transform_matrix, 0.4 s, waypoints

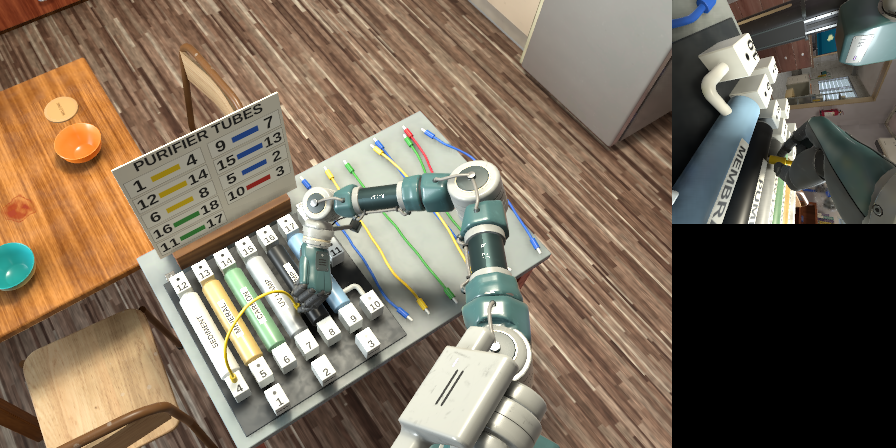R 458 -215 865, 30 58 -76, -79 60 14, 0, tips 15 36 123, 17 57 125, 7 44 64, -10 41 57, -22 41 52. Base. Camera 131 190 2092, 25 -43 -87, -87 -49 -1
matrix: -0.537 -0.790 0.296 0.458 -0.558 0.596 0.578 -0.215 -0.633 0.145 -0.760 0.865; gripper: 0.000; thumb: 0.015 0.036 0.123; index: 0.017 0.057 0.125; middle: 0.007 0.044 0.064; ring: -0.010 0.041 0.057; little: -0.022 0.041 0.052
base: 0.000 0.000 0.000

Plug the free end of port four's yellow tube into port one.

matrix: -0.422 -0.890 0.175 0.453 -0.622 0.424 0.658 -0.181 -0.660 0.169 -0.732 0.939; thumb: 0.018 0.058 0.114; index: 0.020 0.035 0.114; middle: 0.007 0.045 0.063; ring: -0.010 0.042 0.056; little: -0.021 0.041 0.051
